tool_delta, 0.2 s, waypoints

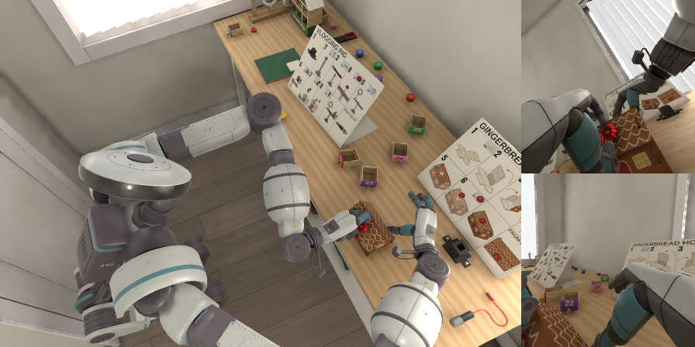R 383 1072 480, -22 73 65, 59 -43 68, 115, tips 22 -10 153, 30 125 155, 6 125 154. L 241 1060 438, 68 67 31, -56 74 -37, 21, tips 24 -30 133, 26 -86 135, 8 -56 85. Base. Camera 1915, -7 85 52, 100 9 0

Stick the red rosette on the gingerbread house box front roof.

R500500500500500500501t501500500i500500500m500499500 L500500500500500500499t500500500i500500500m500501505 B500500500
